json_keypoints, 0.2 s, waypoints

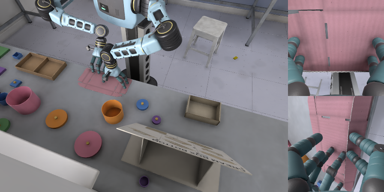R 367 69 47, 55 15 -82, -79 -21 -57, 44, tips 18 -30 131, 19 30 131, -19 29 130, -19 -29 131. L 362 185 10, 0 0 -100, 24 -97 0, 112, tips 19 68 128, 19 -68 129, -19 -68 128, -19 69 128. Base. Camera 790 680 781, -47 -32 -82, -56 83 -1
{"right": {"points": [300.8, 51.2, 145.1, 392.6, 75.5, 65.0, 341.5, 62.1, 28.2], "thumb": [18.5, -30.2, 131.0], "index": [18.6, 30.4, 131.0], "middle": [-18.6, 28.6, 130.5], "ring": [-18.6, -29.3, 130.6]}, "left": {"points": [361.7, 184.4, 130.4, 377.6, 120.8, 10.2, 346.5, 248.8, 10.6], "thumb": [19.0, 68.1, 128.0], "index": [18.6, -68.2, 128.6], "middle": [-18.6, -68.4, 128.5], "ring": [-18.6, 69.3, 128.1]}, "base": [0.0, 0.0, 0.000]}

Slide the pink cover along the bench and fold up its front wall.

{"right": {"points": [310.7, 53.6, 138.7, 396.6, 76.5, 54.5, 357.5, 66.1, 26.2], "thumb": [18.4, -30.4, 131.0], "index": [18.6, 23.7, 130.1], "middle": [-18.6, 25.1, 130.5], "ring": [-18.6, -29.6, 130.7]}, "left": {"points": [361.3, 185.9, 118.1, 375.4, 125.3, -2.1, 345.8, 246.9, -1.7], "thumb": [19.0, 65.3, 129.5], "index": [18.6, -59.8, 131.6], "middle": [-18.6, -60.0, 131.4], "ring": [-18.6, 59.9, 131.6]}, "base": [0.1, 0.0, 0.000]}
